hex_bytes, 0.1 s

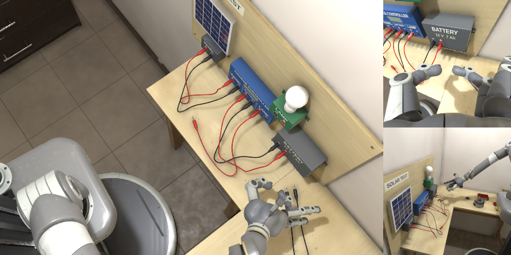R 241 1209 198, 40 57 72, 82 14 -56, 22, tips 0 -24 158, 30 124 158, 0 21 160, -30 125 157. Base. Camera 1388, 0 95 30, 100 0 0

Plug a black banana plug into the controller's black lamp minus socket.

7778BF8727DB7CC73EDAA800800800800800800800800800800800800800800800
